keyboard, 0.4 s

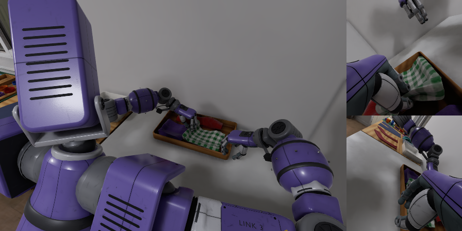R 204 554 463, -13 99 11, -76 -17 63, 22, tips 15 28 124, 24 65 125, 6 66 125, -10 40 66. L 78 627 697, 30 95 -13, -86 32 39, 3, tips 15 -31 125, 24 -47 125, 9 -50 127, -10 -43 56. Base. Camera 1468, -2 61 79, 100 3 0

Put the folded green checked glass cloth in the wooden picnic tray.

R> x1 L> a2 f5 w1 j1 x3
